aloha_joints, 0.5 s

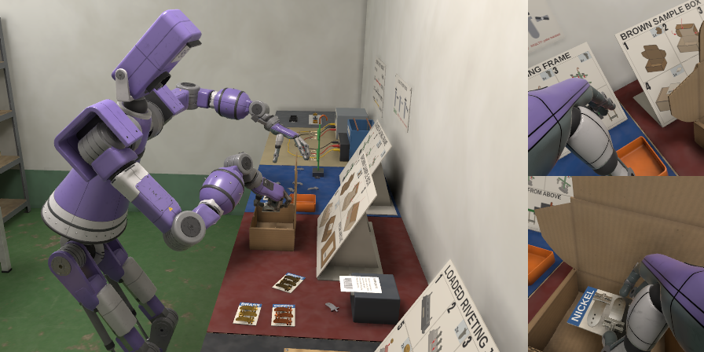R joints 64 6 -58 105 18 -83 72, 466 146 922, -7 42 -91, 100 7 -5, 33, tips 16 13 111, 16 78 109, 6 45 62, -10 43 56. L joints 64 92 -48 101 106 -34 -1, 495 415 1012, 14 -27 -95, -98 9 -17, 96, tips 15 12 123, 21 -106 124, 4 -106 125, -13 -107 122. Torso joints 447. Base. Camera 686 -1433 1586, -15 93 -33, 99 16 0
[1.123, 1.612, -0.844, 1.756, 1.849, -0.598, -0.024, 1.00, 0.015, 0.012, 0.123, 0.021, -0.106, 0.124, 0.004, -0.106, 0.125, -0.013, -0.107, 0.122, 1.124, 0.105, -1.012, 1.836, 0.313, -1.456, 1.261, 0.35, 0.016, 0.013, 0.111, 0.016, 0.078, 0.109, 0.006, 0.045, 0.062, -0.010, 0.043, 0.056, 0.447, 0.000, 0.000, 0.000]

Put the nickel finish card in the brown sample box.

[1.123, 1.612, -0.844, 1.756, 1.849, -0.598, -0.024, 1.00, 0.015, 0.012, 0.123, 0.021, -0.106, 0.124, 0.004, -0.106, 0.125, -0.013, -0.107, 0.122, 1.027, 0.124, -1.059, 1.681, 0.233, -1.234, 1.243, 0.19, 0.016, 0.027, 0.108, 0.018, 0.066, 0.105, 0.006, 0.045, 0.063, -0.010, 0.042, 0.056, 0.447, 0.000, 0.000, 0.000]
